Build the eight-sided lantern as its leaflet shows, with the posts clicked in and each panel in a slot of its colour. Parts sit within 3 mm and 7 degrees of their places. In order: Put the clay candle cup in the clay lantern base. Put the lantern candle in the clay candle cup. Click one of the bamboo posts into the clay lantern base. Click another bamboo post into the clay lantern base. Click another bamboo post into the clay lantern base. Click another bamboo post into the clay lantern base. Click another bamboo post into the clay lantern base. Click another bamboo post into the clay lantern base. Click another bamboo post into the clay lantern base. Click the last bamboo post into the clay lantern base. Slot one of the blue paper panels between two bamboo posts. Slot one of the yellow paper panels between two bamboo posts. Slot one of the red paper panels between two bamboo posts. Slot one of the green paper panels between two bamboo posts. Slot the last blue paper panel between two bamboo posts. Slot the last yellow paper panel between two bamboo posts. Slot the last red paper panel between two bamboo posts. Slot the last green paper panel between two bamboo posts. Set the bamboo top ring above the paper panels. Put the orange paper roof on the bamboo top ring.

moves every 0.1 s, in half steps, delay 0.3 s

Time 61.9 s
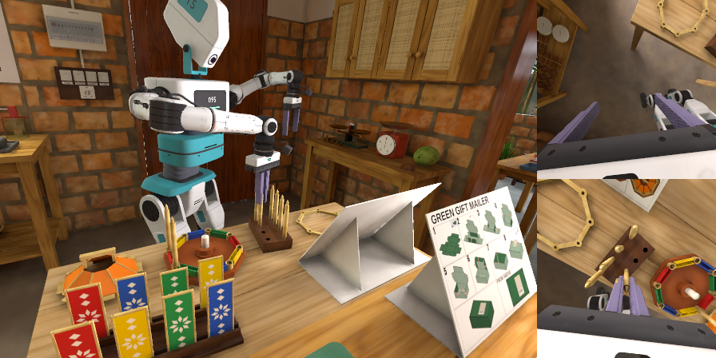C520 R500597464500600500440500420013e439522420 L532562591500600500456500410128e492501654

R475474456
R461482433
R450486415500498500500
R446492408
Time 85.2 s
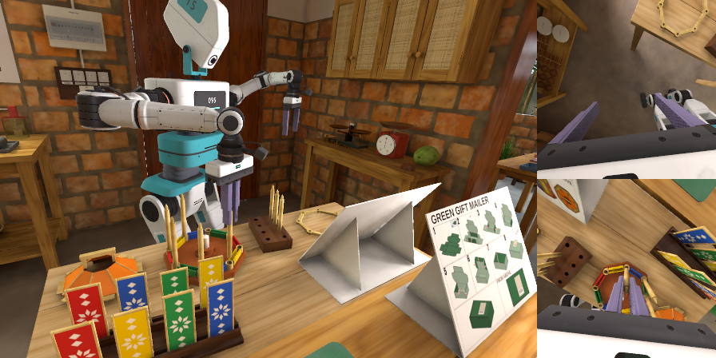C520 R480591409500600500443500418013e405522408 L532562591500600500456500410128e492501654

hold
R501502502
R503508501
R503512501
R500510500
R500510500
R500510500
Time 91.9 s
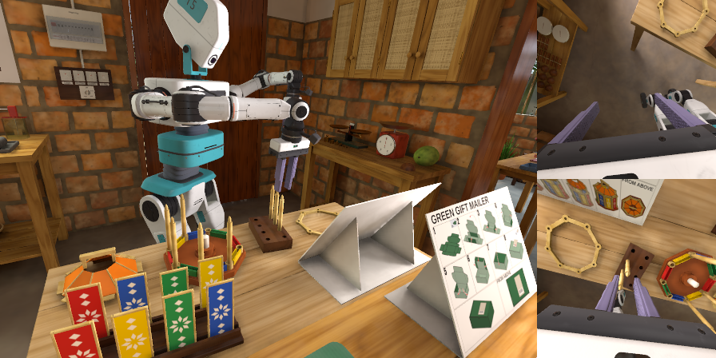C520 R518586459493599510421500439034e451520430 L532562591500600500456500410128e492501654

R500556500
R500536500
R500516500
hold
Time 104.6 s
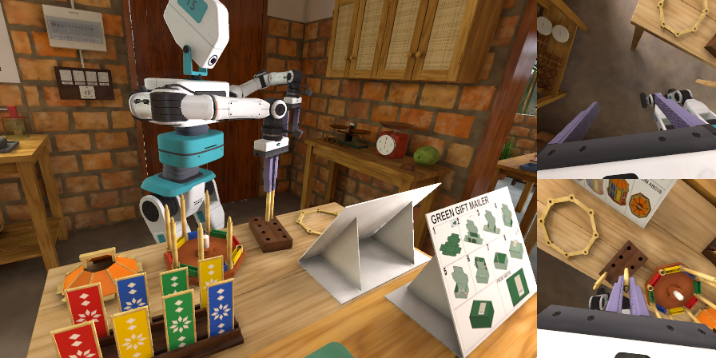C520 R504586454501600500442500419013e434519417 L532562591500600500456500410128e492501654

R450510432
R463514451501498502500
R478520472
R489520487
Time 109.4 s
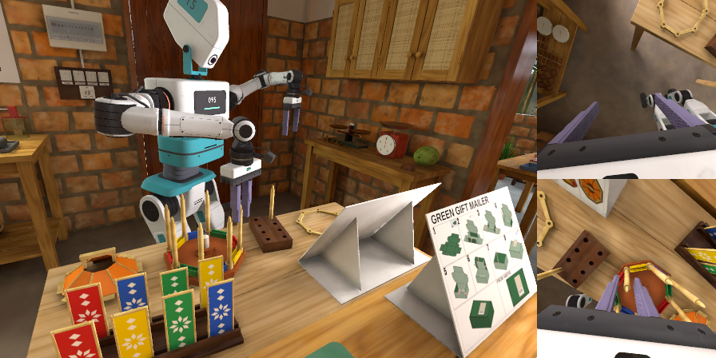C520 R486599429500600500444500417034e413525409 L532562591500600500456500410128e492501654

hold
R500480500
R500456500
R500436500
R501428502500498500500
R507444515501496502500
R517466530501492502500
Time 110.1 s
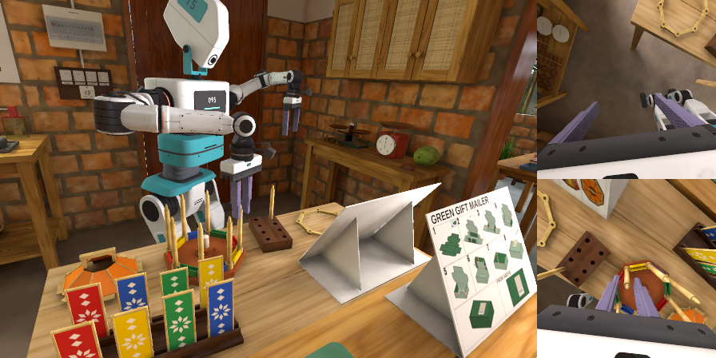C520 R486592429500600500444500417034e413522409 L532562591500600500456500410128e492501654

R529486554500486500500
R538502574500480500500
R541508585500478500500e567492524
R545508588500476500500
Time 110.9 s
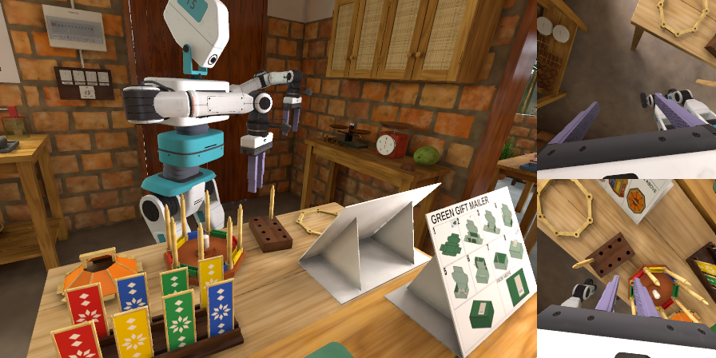C520 R498583453500600499464499407034e435518418 L532562591500600500456500410128e492501654

R536506570500482500500
R529506554501486497500
R518504534501490497500
R508502518
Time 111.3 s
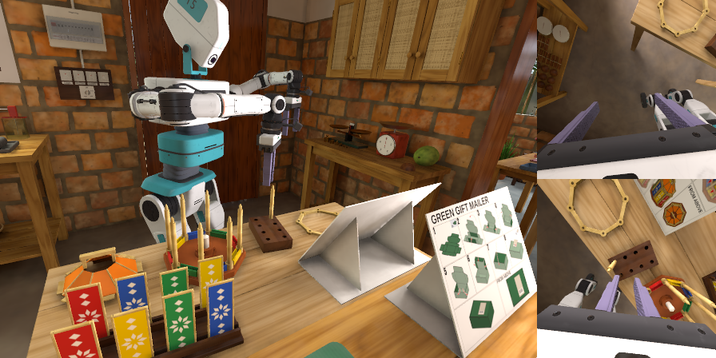C520 R507585473499600499481499402034e450519429 L532562591500600500456500410128e492501654

R504500507500498500500
hold
hold
R500500500
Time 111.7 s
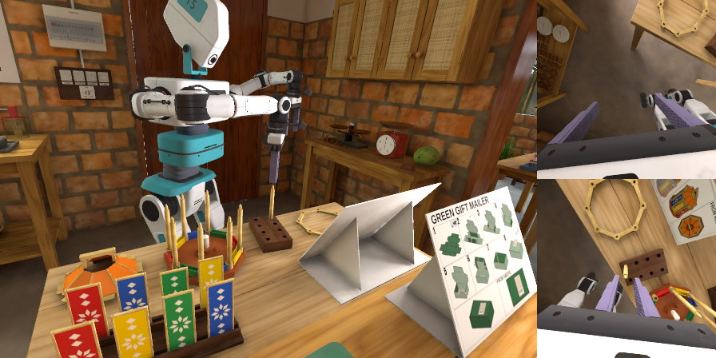C520 R511585479500600500487500401034e453519432 L532562591500600500456500410128e492501654

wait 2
R500522500
R498546501
R497562499
R499568498
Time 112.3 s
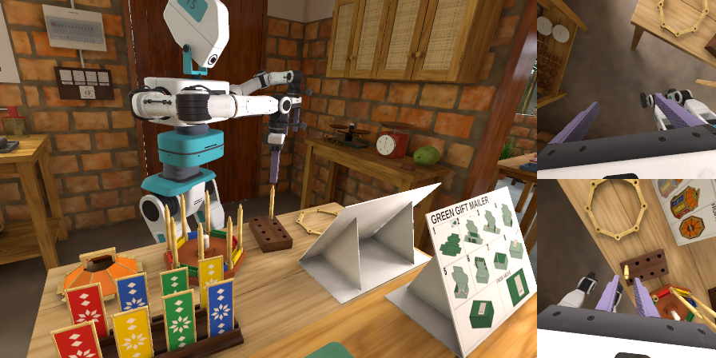C520 R511587480500600500488500401034e453520432 L532562591500600500456500410128e492501654

R500556500
R500536500
R500516500
hold
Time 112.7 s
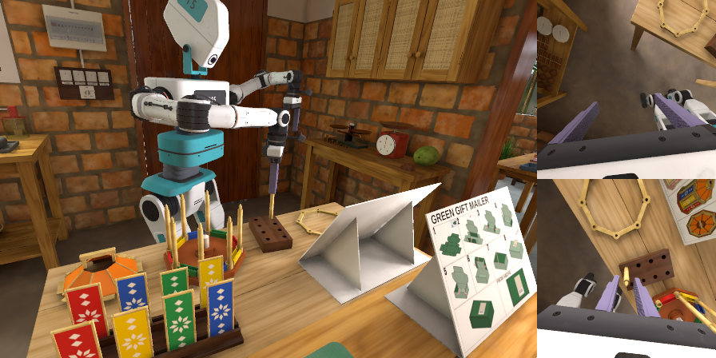C520 R511601479499600500488500401034e453527432 L532562591500600500456500410128e492501654

hold
R500500500502500499466
hold
hold
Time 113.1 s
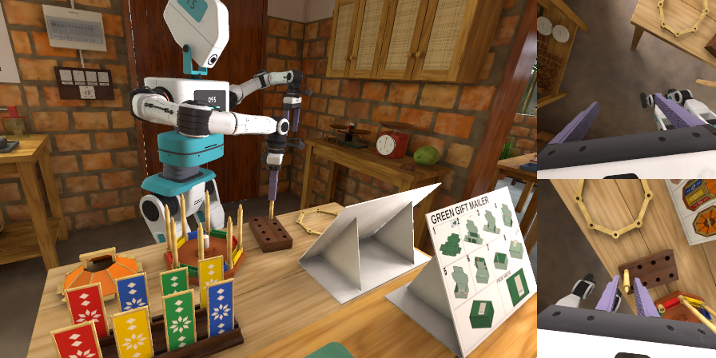C520 R511603479500600500488500401034e453528432 L532562591500600500456500410128e492501654

hold
hold
hold
hold
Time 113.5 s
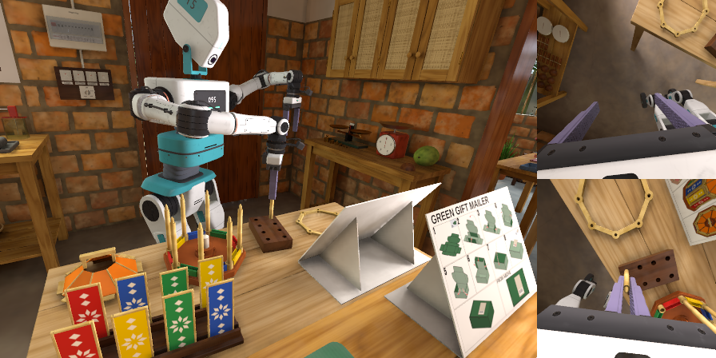C520 R511603479500600500488500401013e453528432 L532562591500600500456500410128e492501654

hold
R500478500
R500458500
R500450500e500470500
R496452495498498501500e497466499
R481460481498490501500
R461472467500482500500
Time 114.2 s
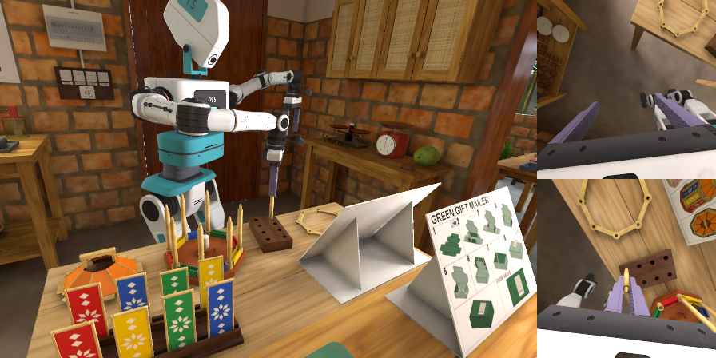C520 R511595480500600500488500401013e453524431 L532562591500600500456500410128e492500654

R444478447502474499500
R432486434501468502500
R426492430501466502500
R424496431501464502500
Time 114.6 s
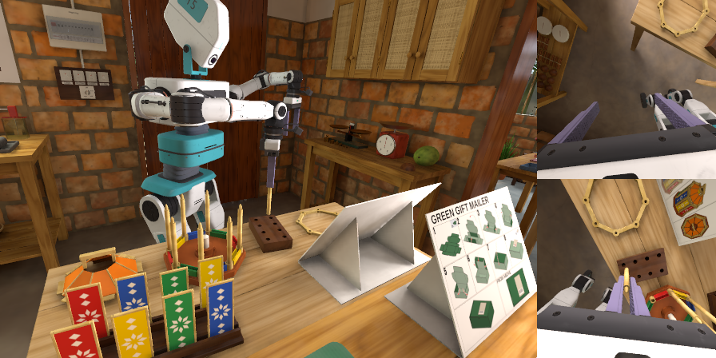C520 R505589474501600500498500400013e444520424 L532562591500600500456500410128e492501654

R424498431499464503500
R427504434499466503500
R442510446499472503500
R458514462501480502500
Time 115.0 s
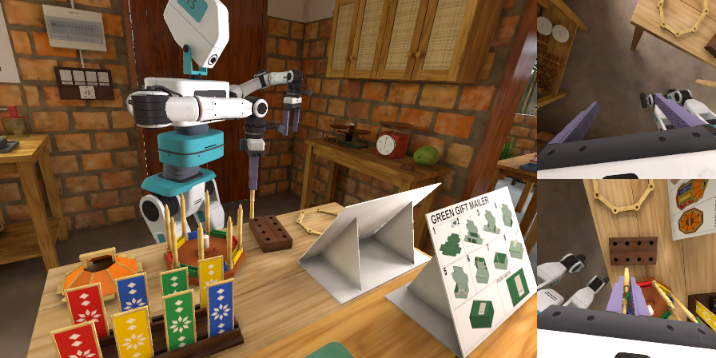C520 R486587456501600500528500404013e424521413 L532562591500600500456500410128e492501654

R473518477501488502500
R487518487
R496512495498498501500
hold
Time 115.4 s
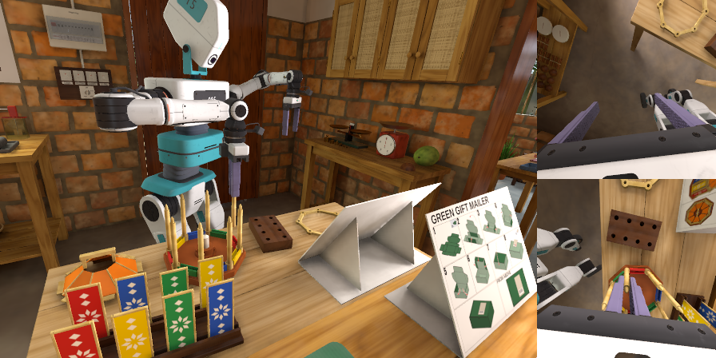C520 R476590447500600501544501410013e411523409 L532562591500600500456500410128e492501654

hold
hold
hold
R500502500
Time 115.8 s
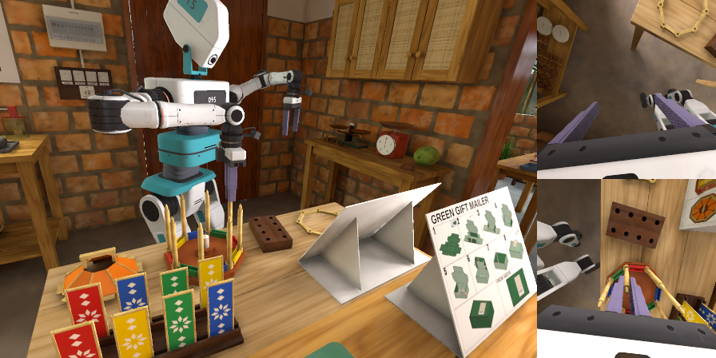C520 R476592446500600500544500410013e411523409 L532562591500600500456500410128e492501654

R500506500
R499510503
R499510503
R500510500
R500512500
R500512500
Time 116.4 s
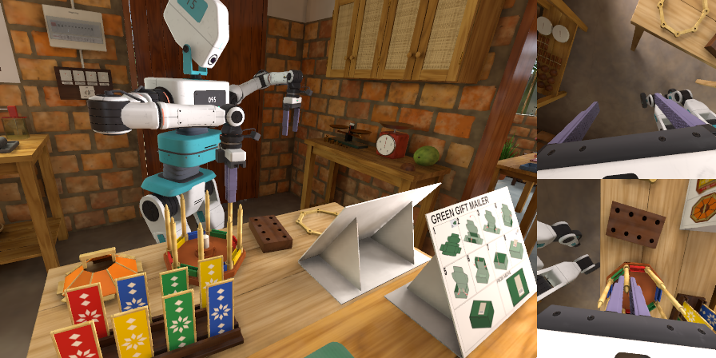C520 R476593447500600500544500410013e411524409 L532562591500600500456500410128e492501654

R500510500
R500508500
R500510500
R500512500
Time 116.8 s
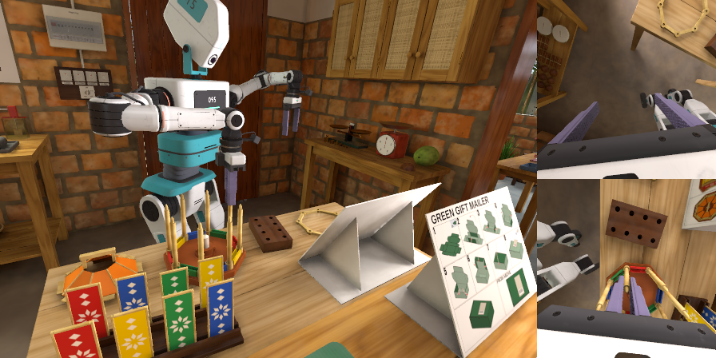C520 R476596447500600500544500410013e411525409 L532562591500600500456500410128e492501654

R500510500
R500510500
R500510500
R500510500
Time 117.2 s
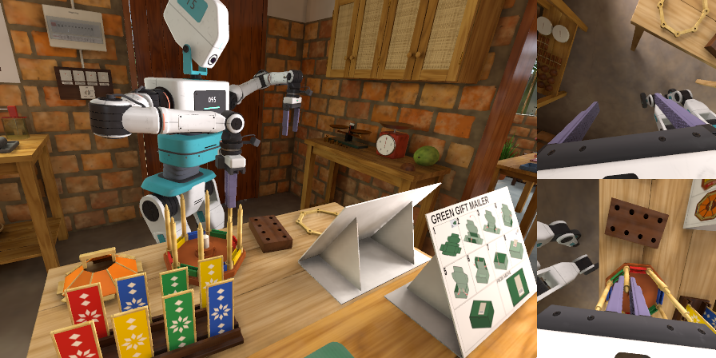C520 R476598447500600500544500410013e411526409 L532562591500600500456500410128e492501654

R500512500
R500516500
R500520500e500502500
R500524500
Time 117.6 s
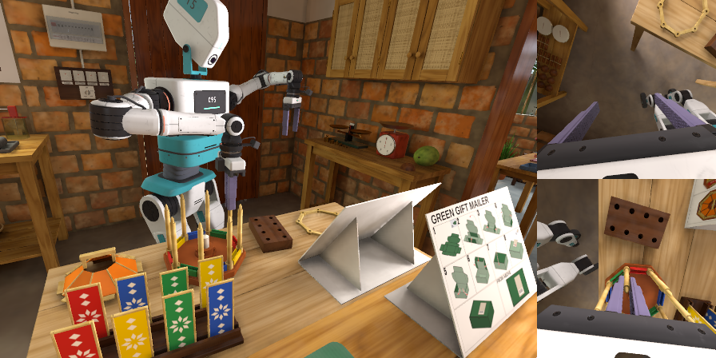C520 R476599447500600499544500410013e411526409 L532562591500600500456500410128e492501654

R502502499
R500500500
hold
hold
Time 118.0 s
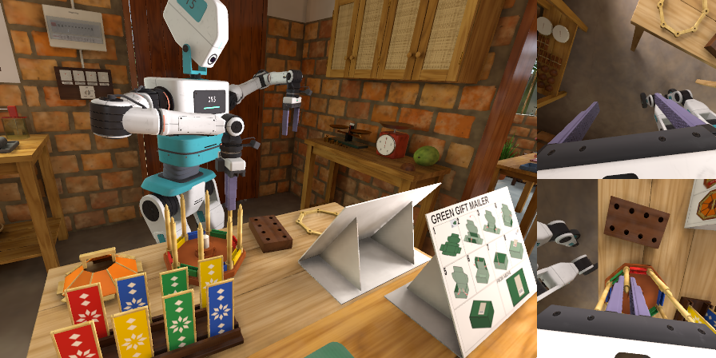C520 R476600447500600499544500410013e411526409 L532562591500600500456500410128e492501654

hold
hold
hold
R500498500
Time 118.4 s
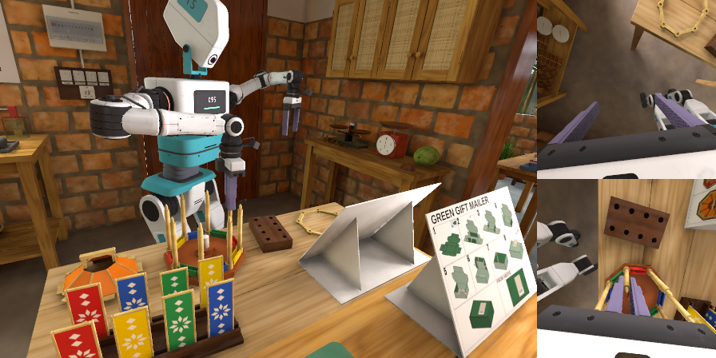C520 R476600447500600500544500410013e411526409 L532562591500600500456500410128e492501654

R500496500
R500494500
hold
hold
R500500500500500500500
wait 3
R500500500500500500521
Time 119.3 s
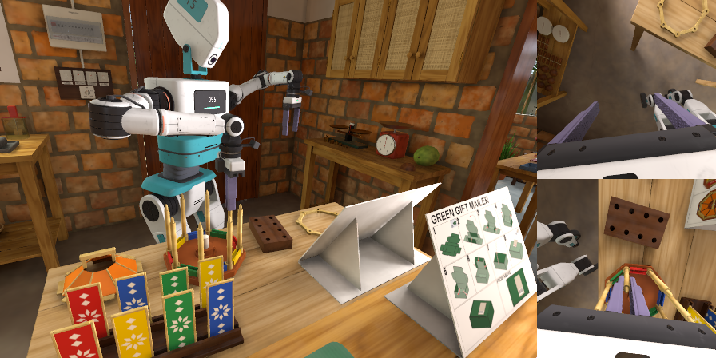C520 R476600447500600500544500410013e411526409 L532562591500600500456500410128e492501654

hold
hold
hold
hold
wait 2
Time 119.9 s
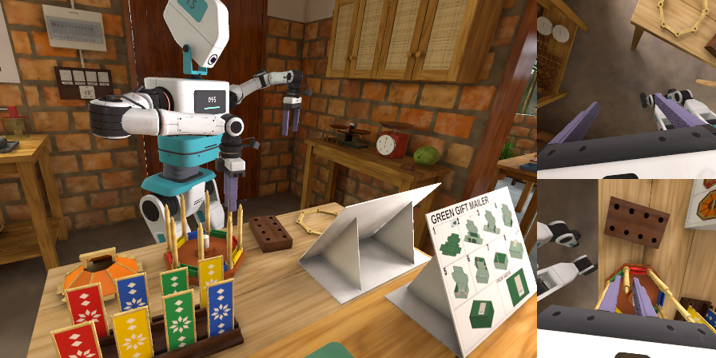C520 R476599447500600500544500410034e411526409 L532562591500600500456500410128e492501654

hold
R498476501
R500448500
R499424498
R495412491
R487412473
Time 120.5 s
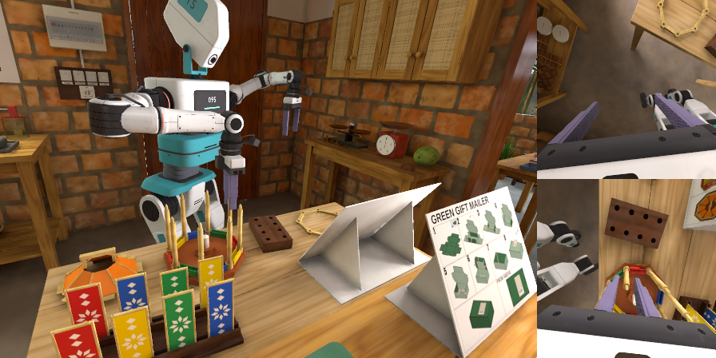C520 R476592446500600500544500410034e410524409 L532562591500600500456500410128e492501654

R480424452
R470448430501502502500
R464470413
R460492406
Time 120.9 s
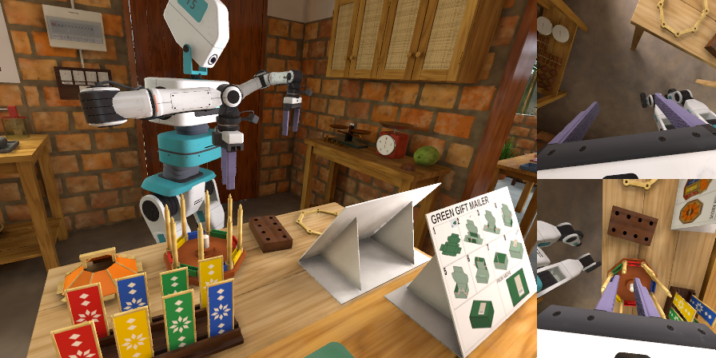C520 R473575441500600500544500410034e405519408 L532562591500600500456500410128e492501654

R459508402498502501500
R459518404
R460524406498502501500
R460526406
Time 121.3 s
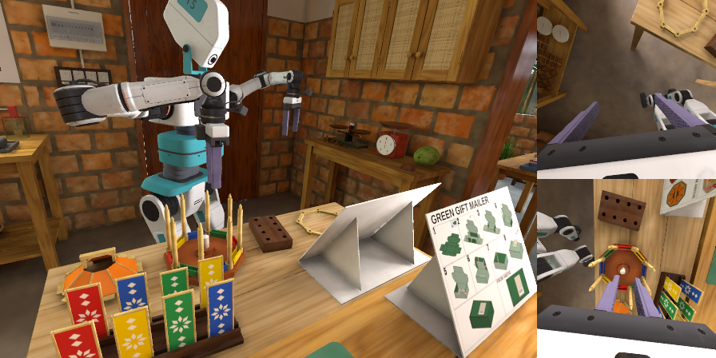C520 R465572420500600500543500410034e392520408 L532562591500600500456500410128e492501654

R460526406500502500500
R460526406
R460526406498502501500
R460524406
